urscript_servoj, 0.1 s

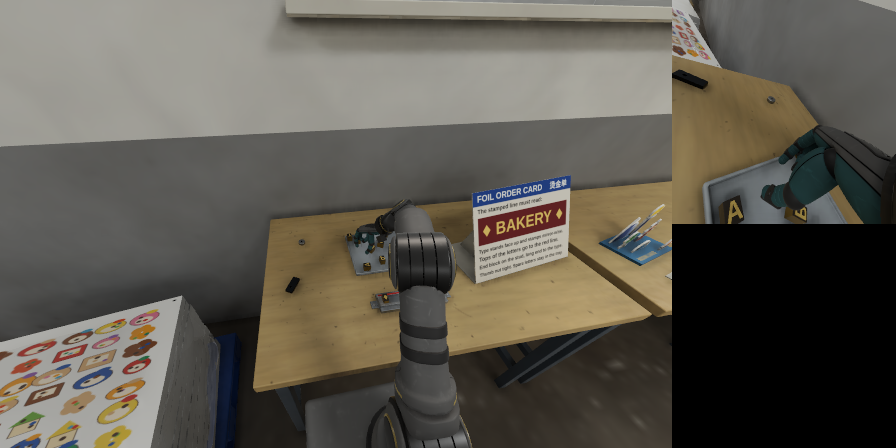R joints 4 32 -19 87 55 57 -77, 554 -45 68, -10 15 -98, 84 54 -1, 20, tips 13 16 105, 13 62 106, 5 36 62. Torso joints 462. Base. Camera 24 143 626, 76 -14 -63, -18 -98 0
servoj([0.0661, 0.5650, -0.3312, 1.5236, 0.9598, 0.9993, -1.3483])
rq_move(192)
set_thumb([0.013, 0.016, 0.105])
set_index([0.013, 0.062, 0.106])
set_middle([0.005, 0.036, 0.062])
set_torso([0.462])
set_base([0.000, 0.000, 0.0000])

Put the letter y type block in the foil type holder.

servoj([-0.1041, 0.6162, -0.4148, 1.4537, 0.8986, 0.7140, -0.9869])
rq_move(191)
set_middle([0.005, 0.037, 0.062])
set_base([0.000, 0.000, -0.0001])
